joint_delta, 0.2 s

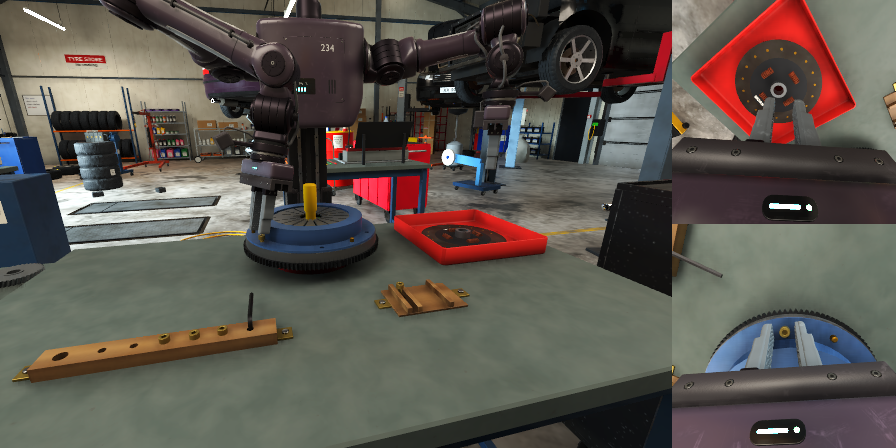R joints 104 28 -122 106 -72 -5 45, 462 -168 952, 12 -20 -97, -86 -50 0, 24. L joints 122 70 -124 112 -83 9 0, 424 350 1046, 0 0 -100, 77 -63 0, 20. Torso joints 806. Base. Camera 1068 -154 1135, -93 21 -29, 22 98 -1

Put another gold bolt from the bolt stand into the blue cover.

R522517510505490519470500 L500499500500500500500500 B500500500
